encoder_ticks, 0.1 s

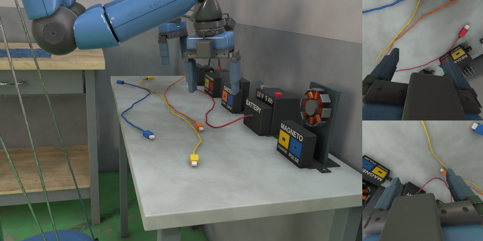R joints 7 6 109 2 -107 125, 491 -257 981, 15 1 -99, -74 66 -11, 94. L joints -6 10 104 1 -106 130, 518 171 980, 14 -3 -99, 82 56 10, 94. Torso joints 792. Base. Camera 197 -976 1162, 28 90 -33, 96 -28 4
2126,2118,3293,2068,833,3474,94,1984,2167,3230,2059,842,3524,94,792,0,0,2048

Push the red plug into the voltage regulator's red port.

2130,2115,3297,2070,833,3472,94,1981,2164,3236,2057,840,3527,94,792,12,12,2027
